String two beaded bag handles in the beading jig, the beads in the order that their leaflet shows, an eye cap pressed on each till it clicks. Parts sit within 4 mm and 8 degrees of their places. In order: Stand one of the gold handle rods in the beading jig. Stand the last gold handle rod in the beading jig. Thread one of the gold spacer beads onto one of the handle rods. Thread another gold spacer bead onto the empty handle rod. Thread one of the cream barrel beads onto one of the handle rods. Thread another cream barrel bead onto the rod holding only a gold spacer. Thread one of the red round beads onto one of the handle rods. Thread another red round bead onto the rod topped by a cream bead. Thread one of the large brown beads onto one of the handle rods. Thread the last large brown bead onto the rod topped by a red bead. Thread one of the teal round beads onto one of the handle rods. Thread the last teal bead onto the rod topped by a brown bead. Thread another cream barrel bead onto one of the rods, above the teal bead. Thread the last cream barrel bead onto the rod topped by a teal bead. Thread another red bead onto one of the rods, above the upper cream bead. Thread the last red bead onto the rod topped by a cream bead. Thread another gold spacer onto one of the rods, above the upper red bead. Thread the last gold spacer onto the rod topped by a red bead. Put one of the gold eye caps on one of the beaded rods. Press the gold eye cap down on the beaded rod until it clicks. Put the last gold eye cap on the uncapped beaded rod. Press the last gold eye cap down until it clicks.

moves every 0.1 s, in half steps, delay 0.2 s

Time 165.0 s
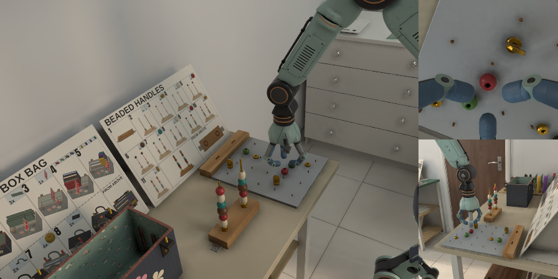C534 R536692492501600500417501555031t500476632i520512632m479512633e582559469

R499532502
R499538502
R500534500
R500522500
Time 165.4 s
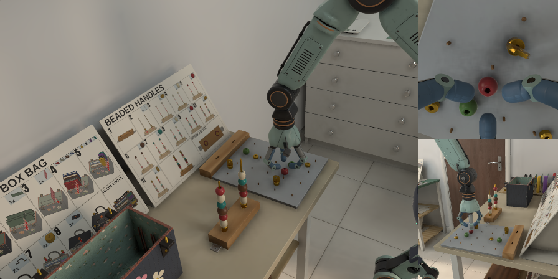C534 R536699492501600500417501555031t500476632i520512632m479512633e578563471

R502510499
hold
R500500500
hold
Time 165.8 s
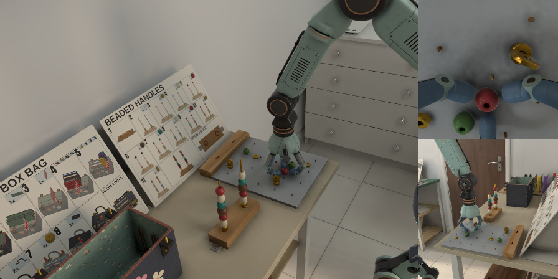C534 R536702492501600500417501555031t500476632i520512632m479512633e577564472

Rt500506500i496498500m505498500
hold
Rm505498500
Rt500503500i496498500m505497499
Rt500503501i496498501m504497500
